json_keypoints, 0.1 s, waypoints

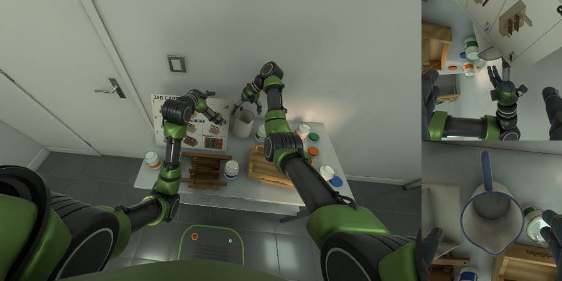R 733 -126 179, 1 -1 -100, 17 -99 1, 125, tips 0 -71 145, 12 70 146, -12 70 146. L 613 32 309, 44 -64 -63, 90 33 29, 126, tips 0 75 145, 12 -74 147, -12 -74 147. Base. Head 6 55. Camera 107 7 788, 56 6 -83, 10 -99 0
{"right": {"points": [732.2, -124.3, 298.8, 720.9, -54.4, 177.9, 745.6, -196.8, 179.7], "thumb": [0.0, -71.5, 145.0], "index": [11.5, 70.3, 146.4], "middle": [-11.5, 70.0, 146.3]}, "left": {"points": [560.2, 108.6, 384.3, 678.4, 56.0, 329.5, 547.0, 7.5, 287.7], "thumb": [0.0, 75.2, 145.4], "index": [11.5, -74.1, 146.5], "middle": [-11.5, -74.1, 146.5]}, "base": [0.0, 0.0, 0.000], "head": [0.101, 0.967]}

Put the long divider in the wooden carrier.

{"right": {"points": [733.7, -129.7, 300.7, 721.2, -59.0, 180.5, 745.8, -201.4, 181.0], "thumb": [0.0, -71.9, 144.8], "index": [11.5, 70.5, 146.4], "middle": [-11.5, 70.4, 146.3]}, "left": {"points": [559.7, 107.8, 384.8, 677.9, 55.6, 329.6, 546.6, 7.3, 287.5]}, "base": [0.5, -0.7, 0.001]}
